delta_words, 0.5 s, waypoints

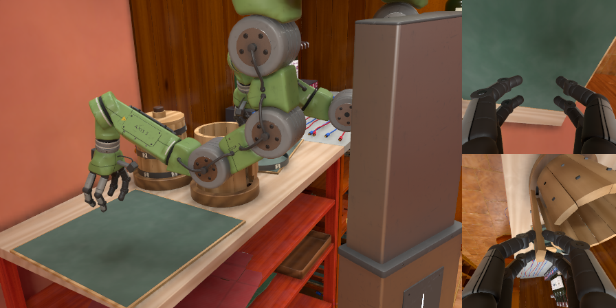R 48 389 1351, 8 87 49, -93 -12 36, 6, tips 19 -10 146, 18 12 146, -18 11 146, -18 -11 146. L -356 505 1093, -17 98 9, -45 1 -89, 52, tips 19 34 146, 18 -34 147, -18 -34 146, -18 34 146. Base. Camera 643, -2 34 94, 100 5 0

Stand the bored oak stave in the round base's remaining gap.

R left 12 down 1 away 6 tipaway 0 close 6t500524486i500464477m500467480r500534479 L right 0 open 1t500499500i500500500m500501500r500500500 B500500500
